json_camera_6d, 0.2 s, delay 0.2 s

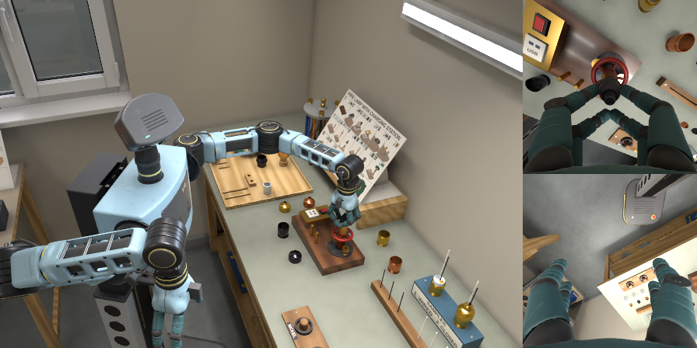R -161 293 866, 0 80 60, 20 -58 79, 112, tips 19 -66 131, 19 66 131, -19 66 131, -19 -66 131. L 267 159 1463, 0 80 59, 76 38 -52, 24, tips 19 20 131, 19 -21 131, -19 -5 126, -19 7 126. Base. Camera 1175, 0 -80 -59
{"right": {"position": [-0.161, 0.293, 0.866], "rotation": [-0.980, -0.122, 0.157, 0.198, -0.584, 0.787], "gripper": 0.112, "thumb": [0.019, -0.066, 0.131], "index": [0.019, 0.066, 0.131], "middle": [-0.019, 0.066, 0.131], "ring": [-0.019, -0.066, 0.131]}, "left": {"position": [0.267, 0.159, 1.463], "rotation": [0.644, -0.456, 0.614, 0.765, 0.381, -0.519], "gripper": 0.024, "thumb": [0.019, 0.020, 0.131], "index": [0.019, -0.021, 0.131], "middle": [-0.019, -0.005, 0.126], "ring": [-0.019, 0.007, 0.126]}, "base": [0.000, 0.000, 0.000]}

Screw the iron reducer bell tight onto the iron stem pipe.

{"right": {"position": [-0.161, 0.293, 0.866], "rotation": [-0.980, -0.121, 0.157, 0.198, -0.583, 0.788], "gripper": 0.112, "thumb": [0.019, -0.066, 0.131], "index": [0.019, 0.066, 0.131], "middle": [-0.019, 0.066, 0.131], "ring": [-0.019, -0.066, 0.131]}, "left": {"position": [0.261, 0.148, 1.477], "rotation": [0.983, 0.109, -0.148, -0.184, 0.581, -0.793], "gripper": 0.009, "thumb": [0.018, 0.004, 0.125], "index": [0.019, 0.002, 0.122], "middle": [-0.019, 0.002, 0.122], "ring": [-0.019, -0.001, 0.123]}, "base": [0.000, 0.000, 0.000]}
